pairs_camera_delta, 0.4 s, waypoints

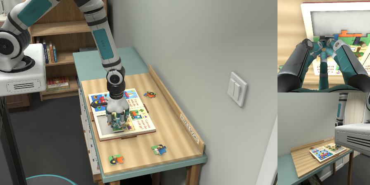R -96 141 1380, -2 85 53, 63 -40 66, 6, tips 0 -10 146, 10 -3 146, 7 9 146, -7 9 146, -10 -3 146. Base. Camera 911, 1 -85 -53

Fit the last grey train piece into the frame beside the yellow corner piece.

position x=+0 y=+2 z=+0 rotation rx=+0.0 ry=+0.1 rz=+0.0 grip=-1 thumb thumb_x=+0 thumb_y=+16 thumb_z=-10 index index_x=-23 index_y=+8 index_z=-17 middle middle_x=-16 middle_y=-19 middle_z=-17 ring ring_x=+14 ring_y=-19 ring_z=-17 little little_x=+24 little_y=+7 little_z=-18 | base forward=+0 left=+0 turn_left=+0.0
